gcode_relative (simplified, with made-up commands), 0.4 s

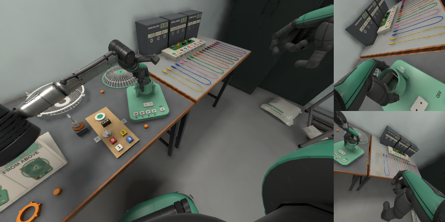R 342 -420 326, 0 0 -100, 100 1 0, 32, tips 15 15 109, 15 80 109, 6 44 74, -10 40 66, -21 39 60. L 635 -81 96, -4 -5 -100, -91 41 2, 61, tips 16 -8 125, 24 -85 126, 7 -84 125, -10 -43 56, -22 -42 51. Base. Camera 146 -26 467, 61 -23 -76, -30 -95 5

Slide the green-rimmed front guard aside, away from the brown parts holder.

T1 G91 G1 X0.0 Y0.0 Z0.0 A0.0 B0.0 C0.0 S32.0
T2 G91 G1 X0.0 Y0.1 Z-7.8 A-0.3 B0.1 C0.5 S46.2
